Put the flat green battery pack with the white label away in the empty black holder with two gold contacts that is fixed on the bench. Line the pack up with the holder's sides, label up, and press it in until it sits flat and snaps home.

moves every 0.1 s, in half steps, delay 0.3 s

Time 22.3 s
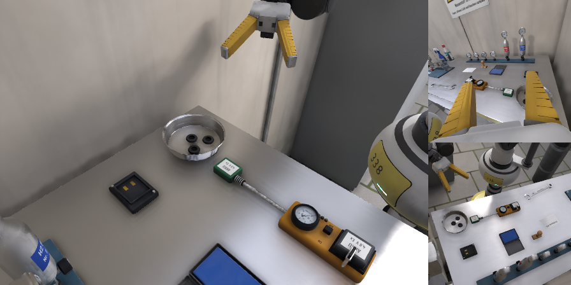C543 R525571389472528408404502529111e597481401

hold
R500506500
R500520500e500518500
R500534500e500534500
R500546500e499544502
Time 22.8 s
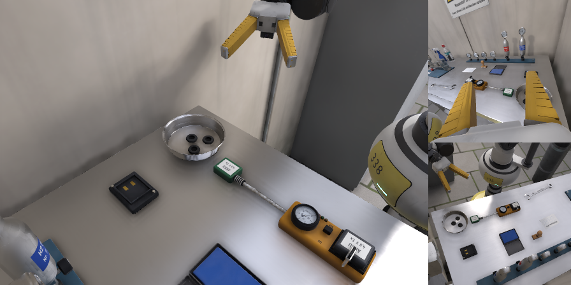C543 R525572389472528408404501529111e597481401

R500546500e496544502
R500542500e500542500
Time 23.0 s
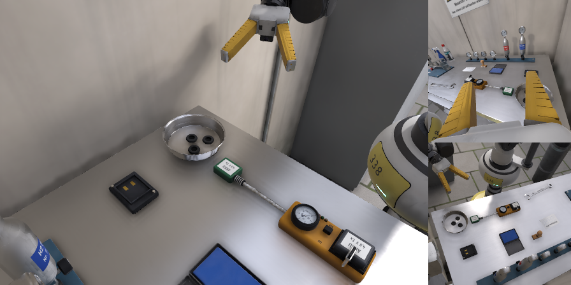C543 R525576389472528408404502529111e597485401

R500536500e505540496
R500522500e507528492
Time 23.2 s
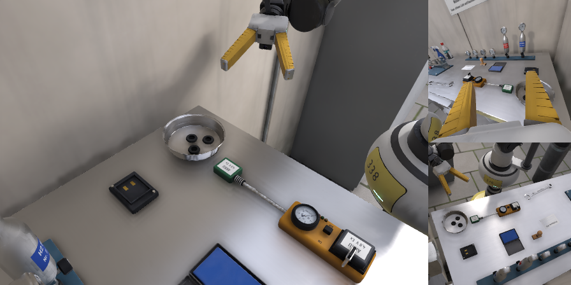C543 R525581389472528408404501529111e596490402

Re505512496
hold
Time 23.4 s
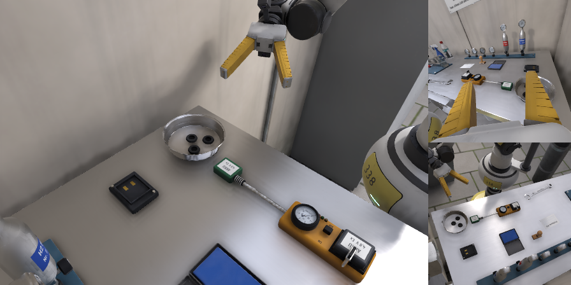C543 R525585389472528408404502529111e597494401

hold
hold
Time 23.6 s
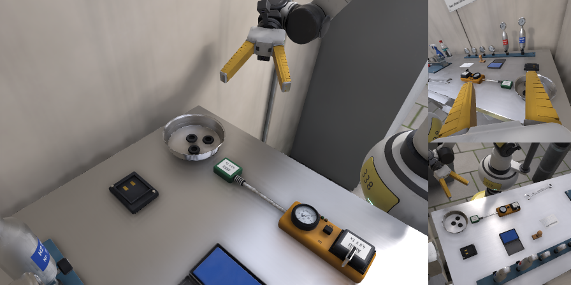C543 R525586389472528408404502529111e597496401

hold
R495494492499508502500
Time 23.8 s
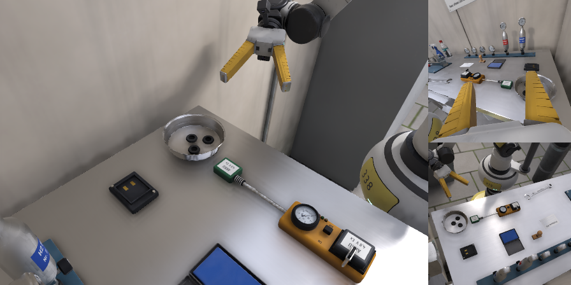C543 R525586389472528408404502529111e597496401

R489488487497516505500
R488482481494524506500
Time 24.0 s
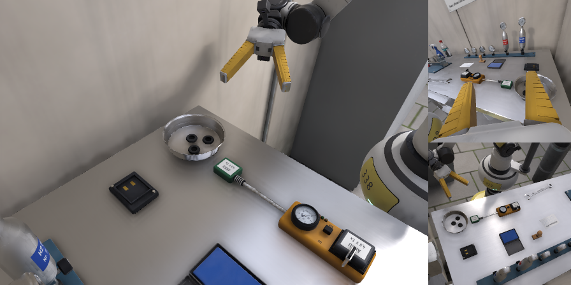C543 R525586389472528408404502529111e597496401

R487478483493530508500
R488478481492534509500
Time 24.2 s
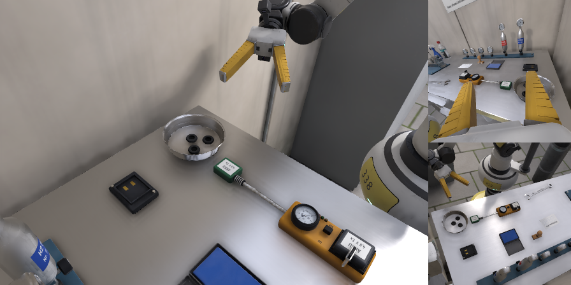C543 R523585387467526409406500535111e599495399

R489476480492536509500
R488474481492534509500
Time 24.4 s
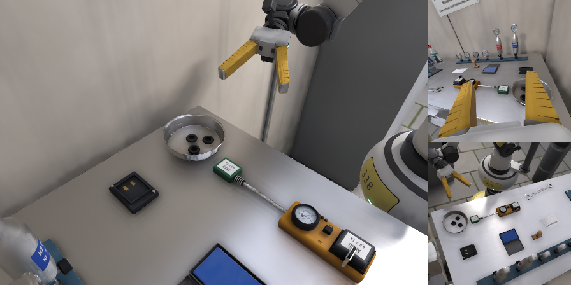C543 R522582386457523413410499544111e601492397

R488472481492534509500
R486470480491536511500
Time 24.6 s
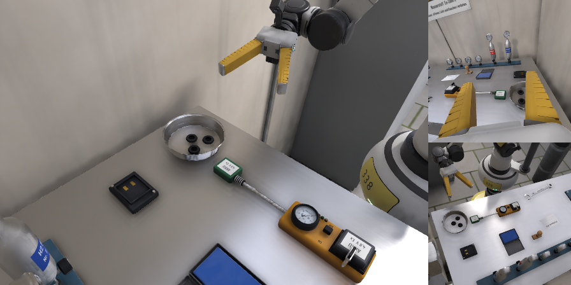C543 R521580383445519419417497556111e605490394

R483466478491536511500
R482464475492534509500
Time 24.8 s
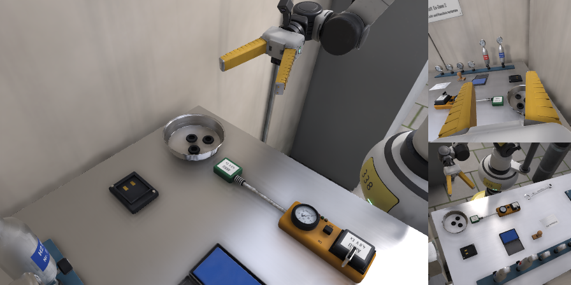C543 R519577381434515426425497566111e608488391

R484466476492534509500
R484468476492536509500
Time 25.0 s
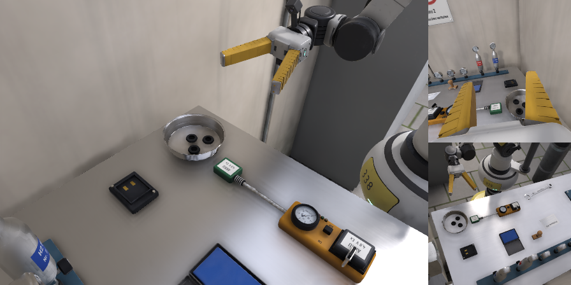C543 R517573379424510435435496576111e610486386

R483468478493536508500
R484472479493536508500
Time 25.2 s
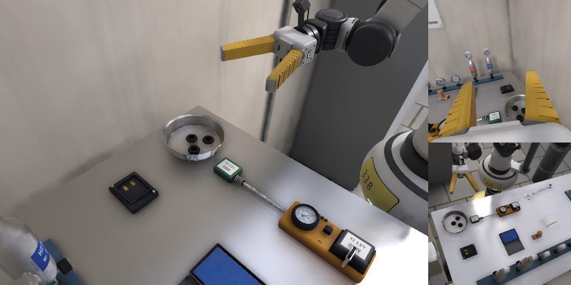C543 R515569376416506445445496583111e614484382

R486478480492536505500
R486484480494536503500
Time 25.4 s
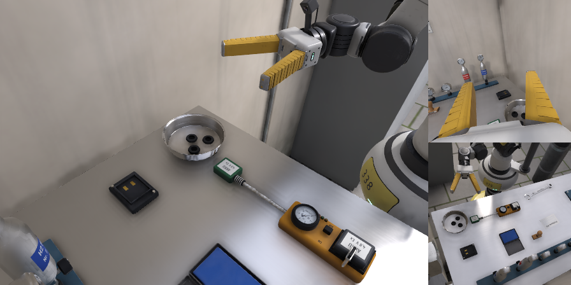C543 R513566374410502457457497590111e618482376

R491490481495536501500
R491500483494536499500
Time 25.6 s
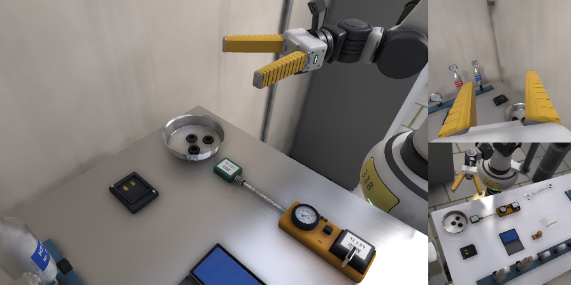C543 R512563372405499469469499595111e621481372

R492506486493536496500
R495514485494536494500
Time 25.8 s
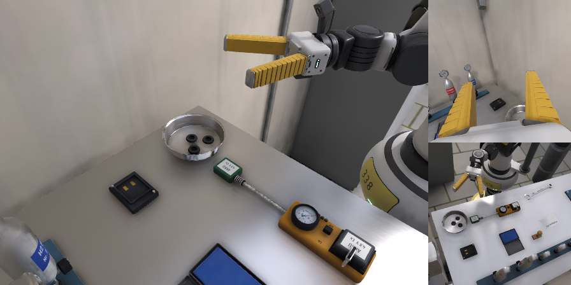C543 R511562369401498486486502599111e624481369

R497522485495534492500
R497532485494534487500
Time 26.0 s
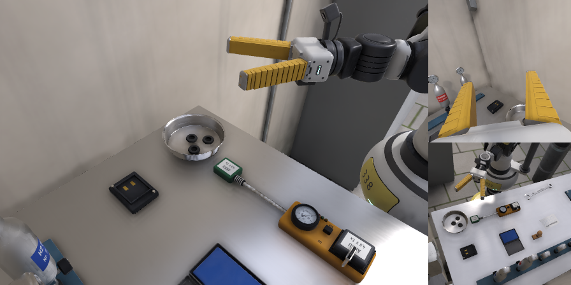C543 R510563367400500496496504600111e625480367

R500538484493534484500
R505546484492532482500
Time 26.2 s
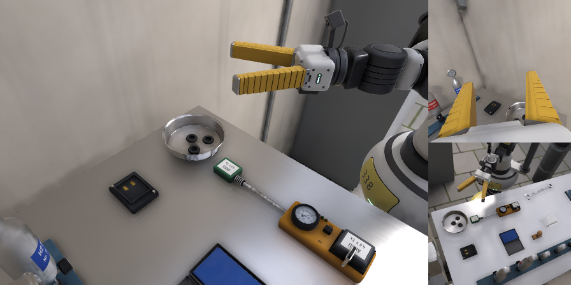C543 R510565366400502509509506599111e623481365

R505554484493530477500
R504560486492528474500
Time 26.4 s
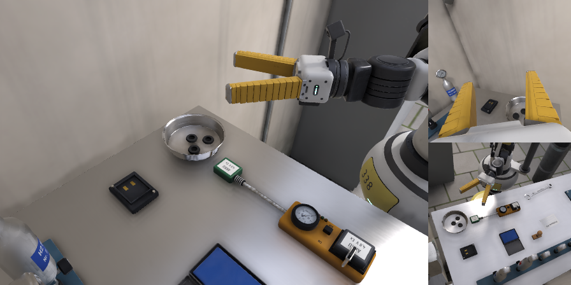C543 R510570363403509524524508597111e621481362

R505562487490524473500
R503564488488522472500
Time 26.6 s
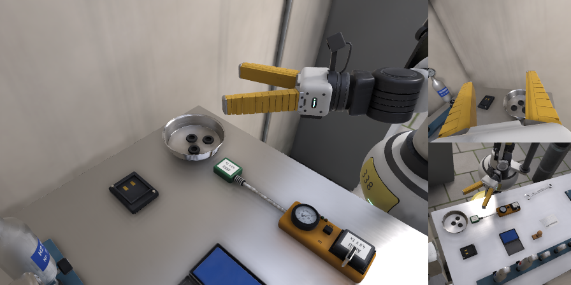C543 R510575362406516531533508594111e618482359

R502564492487520471500
R500562493485518470500
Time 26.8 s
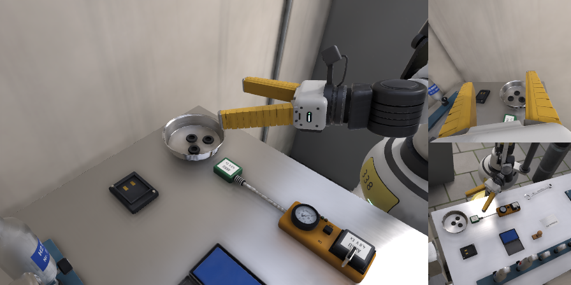C543 R511582360412526539542508590111e615483356

R501558494484518472500
R502554492484518472500
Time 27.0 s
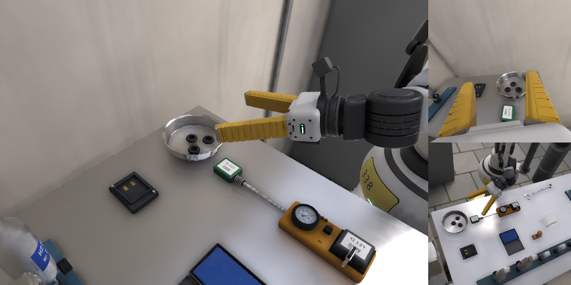C543 R511589359418536544550507586111e612484354

R502550492485516470500
R501542494489514475500
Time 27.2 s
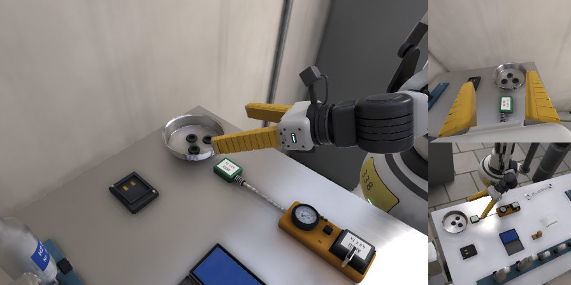C543 R511595358425547547556507582111e610484353

R502534492492512482500
R502524492495510485500
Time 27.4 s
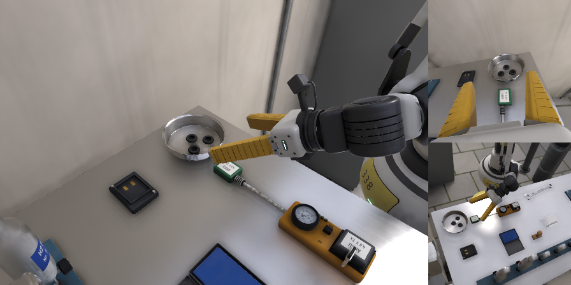C543 R511601357434557549562504578111e609485352

R502514497496506491500
R500506500
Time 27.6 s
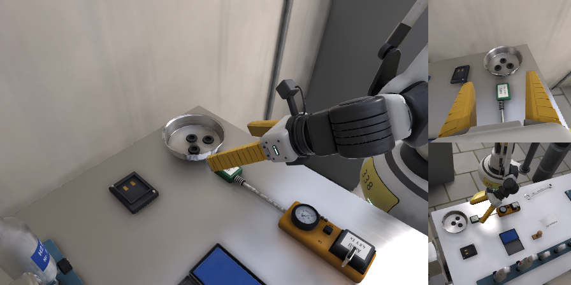C543 R512605357441563550566502575111e606486351

R500502500499502497500
hold
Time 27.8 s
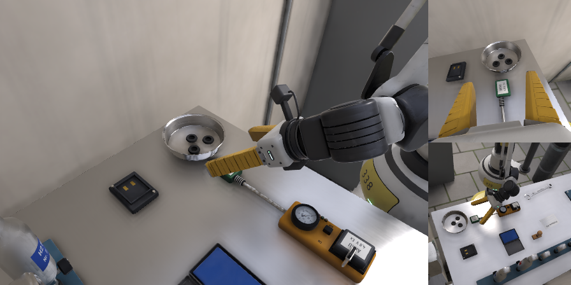C543 R512607356445566551568500573111e605487351

R500500500500500500500
hold
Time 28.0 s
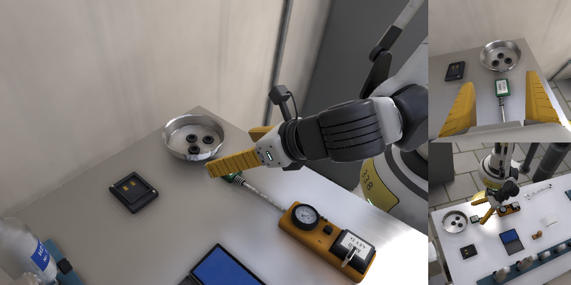C543 R512607356445566551568500573111e605487351

hold
R497512501500500500460
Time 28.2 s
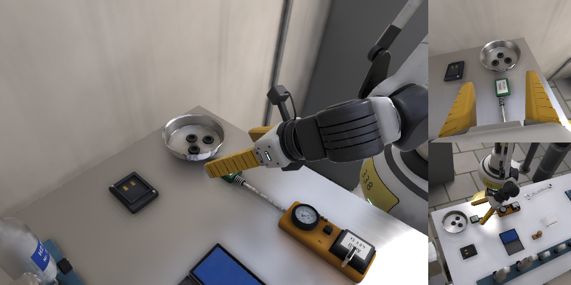C543 R512607356446567551568500573111e605487351

R495524504500500500460
R493534508500500500460
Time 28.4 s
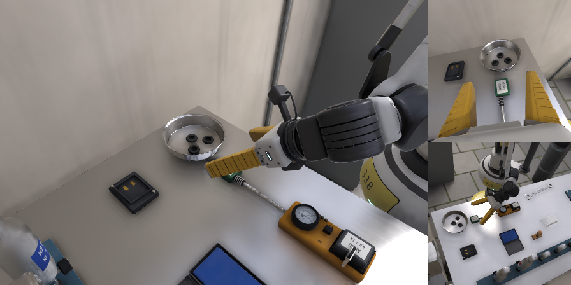C543 R512607356445566551568500573111e605487351

R492542509
R493538508500500500471
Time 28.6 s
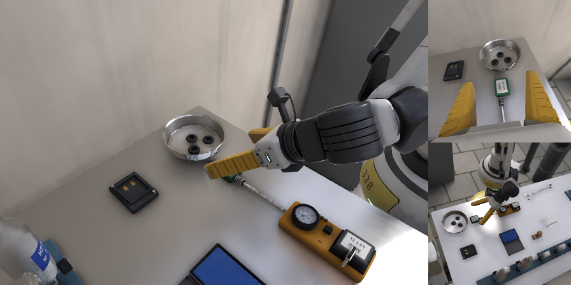C543 R511610357445566551568500573110e602488349

R495530504
R498520503
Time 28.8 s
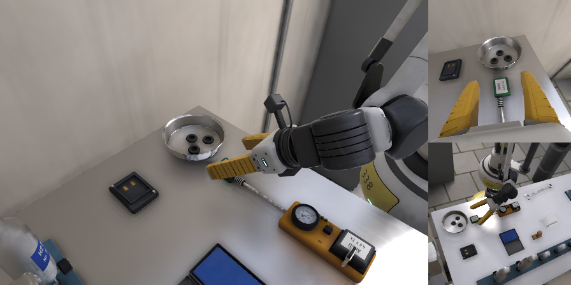C543 R511614358445566551568500573071e597491348

R498512503
R499506502
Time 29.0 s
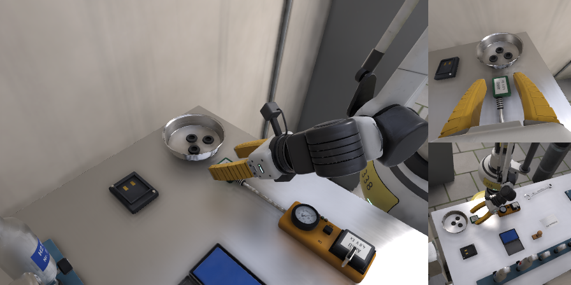C543 R510618358445566551568500573064e593493346

hold
hold
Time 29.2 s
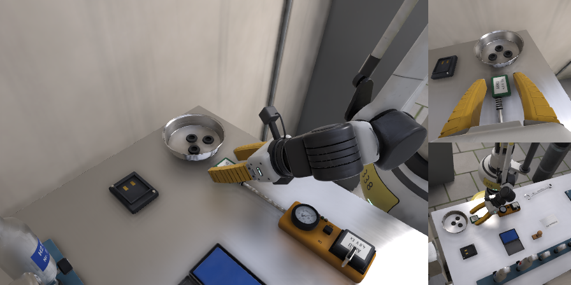C543 R510619358445566551568500573064e592494346

R500500500500500500460
R500500500500500500460
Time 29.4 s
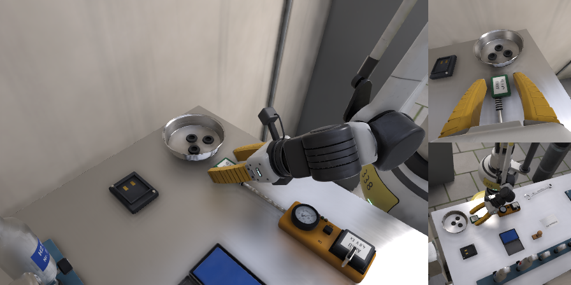C543 R510619358445566551568500573064e592494346

R500500500500500500460
R500500500500500500460
R500500500500500500460
R500502500500500500490
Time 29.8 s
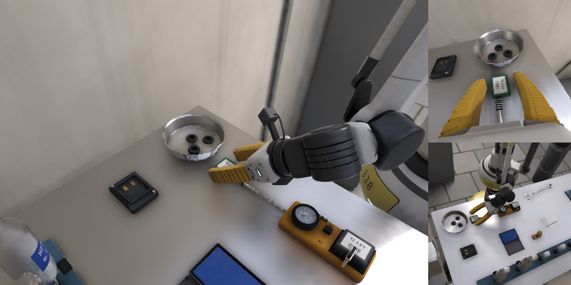C543 R510619358445566551568500573050e592494346

R500502500500500500490
R500502500500500500490
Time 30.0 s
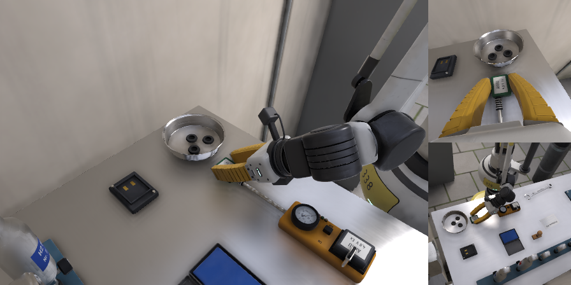C543 R510619358445566551568500573041e592494346

hold
hold
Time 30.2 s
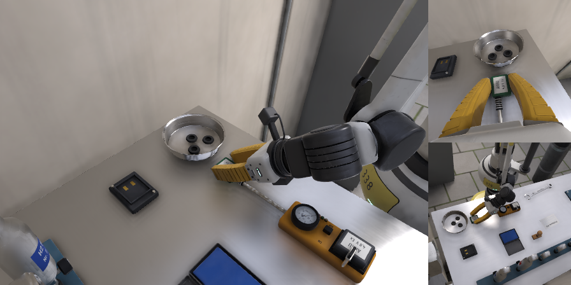C543 R510619358445566551568500573041e592494346

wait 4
R500482500
R498462499
R494446499
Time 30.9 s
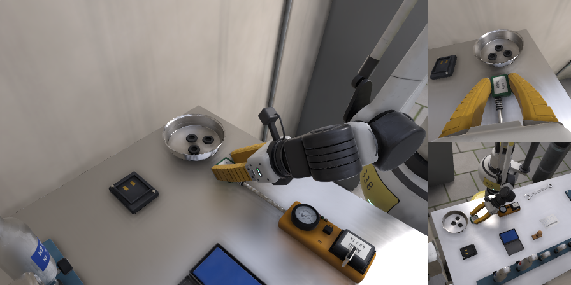C543 R510619358445566551568500573041e592494346

R483444497
R460456488503500502500
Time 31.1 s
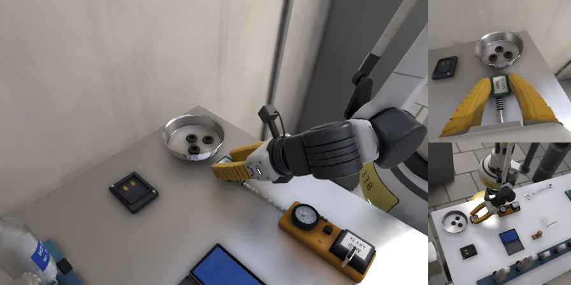C543 R510615358446566551569500573041e596491348

R438476482
R417490475506498501500
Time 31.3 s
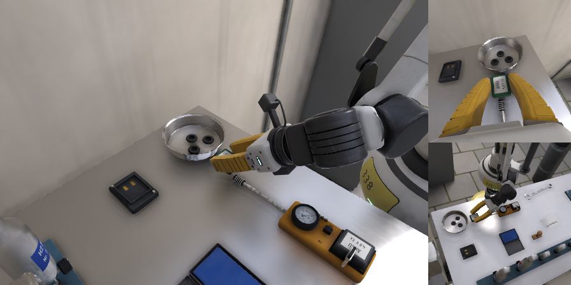C543 R507608358446567551569500573041e601488350

R410496472506498501500
R406500470506500501500
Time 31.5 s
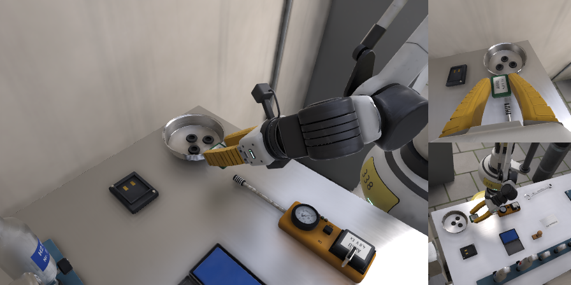C543 R501606356446566552569499573041e600489350

R403500471
R403500471503498502500
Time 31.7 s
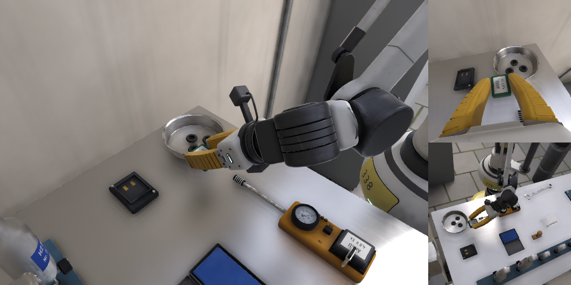C543 R491605353446564554568497573041e594492347

R408500471505498503500
R420504474
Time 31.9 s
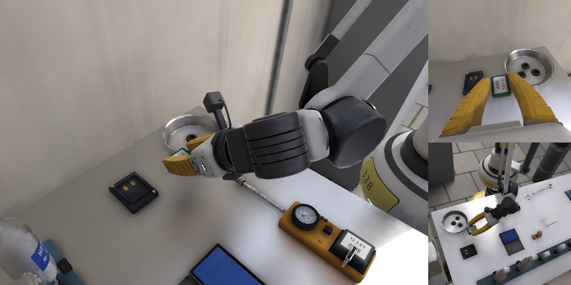C543 R481605350446564555569496572041e588496345

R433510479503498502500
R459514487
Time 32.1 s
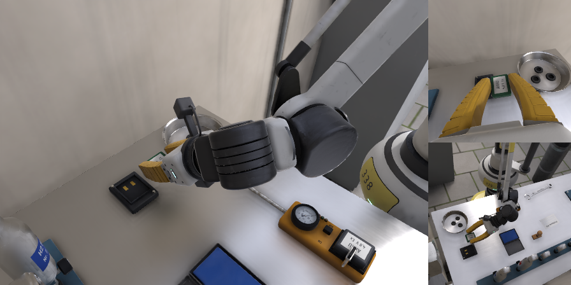C543 R471605347446562556569495572041e582501343

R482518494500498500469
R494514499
